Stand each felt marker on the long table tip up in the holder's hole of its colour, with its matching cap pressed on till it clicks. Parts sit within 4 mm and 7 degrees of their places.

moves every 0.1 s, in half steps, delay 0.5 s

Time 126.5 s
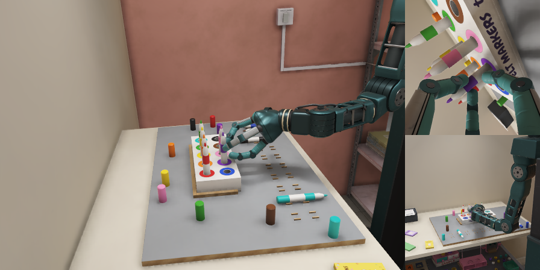C524 R513597447411545491530542414025t500483652i523513653m483510654e626573471

R563496465527476484500i495497500
R574504446539466478500
R581510432546458473500
R584516424551454471500
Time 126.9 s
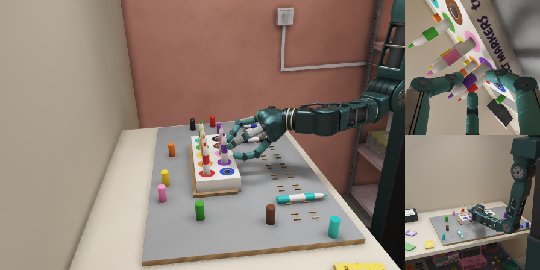C524 R517596447411545491530542414037t500475652i526515653m478513653e630574473

R584522420551452471500
R578526422551452471500
R571526427551454471500
R557522440543460474500
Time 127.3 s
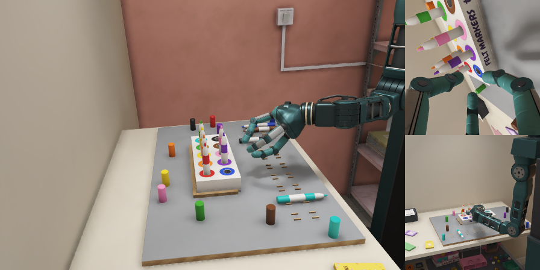C524 R532596438421559486552554434033t500475652i522512653m478512653e637575477

R541518455533468480500
R523510475518482489500
R508504493
hold
